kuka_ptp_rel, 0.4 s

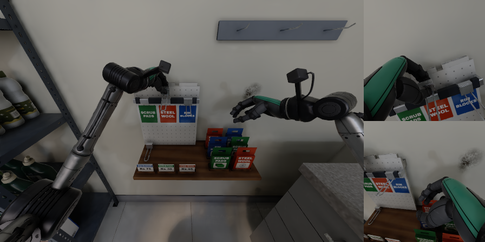R joints 38 46 -4 118 64 -70 52, 556 -192 291, 20 69 -69, 98 -15 14, 20, tips 15 29 124, 24 64 125, 7 64 125, -10 40 66, -21 39 60. L joints 63 17 -27 103 18 -71 42, 669 70 354, 54 -34 -77, -83 -7 -55, 8, tips 15 -34 124, 23 -57 125, 6 -58 125, -10 -43 55, -22 -42 50. Torso joints 198. Base. Head 0 22. Camera 174 0 516, 84 0 -54, 0 -100 0

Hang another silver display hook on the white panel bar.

R: PTP_REL {A1 -0.10, A2 0.03, A3 0.10, A4 0.03, A5 0.06, A6 0.02, A7 -0.04}
R: GRIP(20.3)
L: PTP_REL {A1 -1.63, A2 0.05, A3 -0.31, A4 -1.10, A5 -0.77, A6 2.60, A7 -0.16}
L: GRIP(0.0)
